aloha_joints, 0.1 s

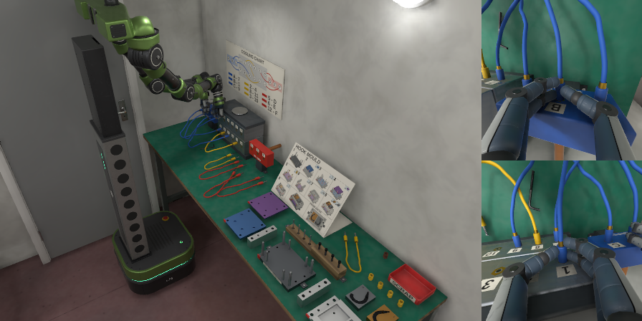R joints -32 36 49 -26 -102 -61, 572 59 994, -3 16 -99, -1 99 16, 7, tips 0 -12 142, 12 10 146, -12 13 147. L joints 1 20 67 -26 -89 -95, 573 240 951, -8 -25 -97, 6 97 -25, 2, tips 0 7 140, 12 -11 145, -12 -14 146. Torso joints 832. Base. Camera -433 -1836 2150, 43 70 -57, 85 -53 -1
[0.011, 0.357, 1.173, -0.446, -1.552, -1.661, 0.02, 0.000, 0.007, 0.140, 0.012, -0.011, 0.145, -0.012, -0.014, 0.146, -0.561, 0.631, 0.850, -0.451, -1.782, -1.066, 0.05, 0.000, -0.012, 0.142, 0.012, 0.010, 0.146, -0.012, 0.013, 0.147, 0.832, 0.000, 0.000, 0.000]

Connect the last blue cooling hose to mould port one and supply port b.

[0.011, 0.336, 1.207, -0.445, -1.559, -1.660, 0.00, 0.000, -0.016, 0.126, 0.012, 0.011, 0.133, -0.012, 0.012, 0.133, -0.564, 0.611, 0.888, -0.449, -1.800, -1.066, 0.00, 0.000, 0.016, 0.126, 0.012, -0.016, 0.131, -0.012, -0.014, 0.132, 0.832, 0.000, 0.000, 0.000]
